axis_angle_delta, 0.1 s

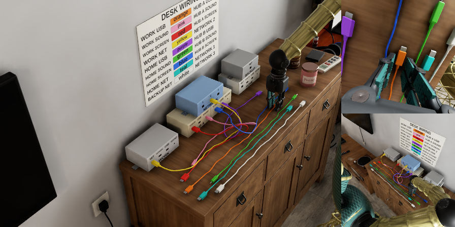R 568 -193 23, -1 0 -100, -100 0 1, 25. Camera -136 1241 1211, 54 -57 -62, -76 -65 -6

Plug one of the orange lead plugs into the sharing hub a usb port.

position: 0.0 0.0 0.1; rotation: 0.52 -0.85 -0.11 0.1; gripper: 0.0
